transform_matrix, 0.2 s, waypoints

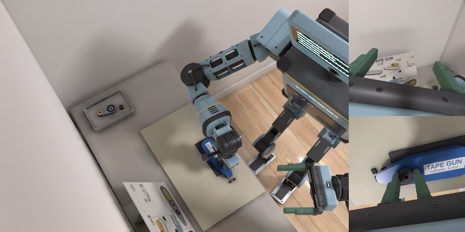R 434 -125 52, -1 0 -100, -19 -98 0, 27. L 515 118 480, 72 -69 -7, -69 -71 -11, 110. Base. Camera 911 126 1444, -31 -34 -89, -73 69 -2
right matrix: 0.981 -0.193 -0.006 0.434 -0.193 -0.981 -0.003 -0.125 -0.005 0.004 -1.000 0.052; gripper: 0.027
left matrix: -0.025 -0.694 0.720 0.515 -0.124 -0.712 -0.691 0.118 0.992 -0.106 -0.068 0.480; gripper: 0.110
base: 0.000 0.000 0.000

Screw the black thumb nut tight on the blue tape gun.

right matrix: 0.865 -0.502 -0.004 0.435 -0.502 -0.865 -0.009 -0.126 0.001 0.010 -1.000 0.050; gripper: 0.000
left matrix: -0.025 -0.694 0.720 0.515 -0.124 -0.712 -0.691 0.118 0.992 -0.106 -0.069 0.480
